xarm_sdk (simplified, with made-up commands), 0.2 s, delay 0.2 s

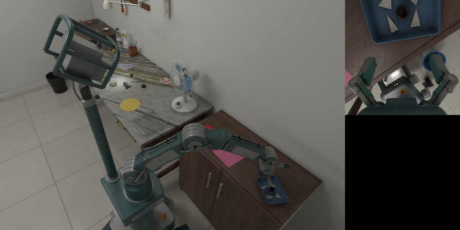R 556 -396 154, 22 -14 -97, -56 -83 0, 70. Base. Camera -190 -602 1138, 44 60 -67, 81 -59 0
arm.set_servo_cartesian([555.8, -396.0, 154.2, -179.8, -15.2, -34.2])
arm.set_gripper_position(849)
base.move(0.0, 0.0, 0.0)

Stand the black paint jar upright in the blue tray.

finish()
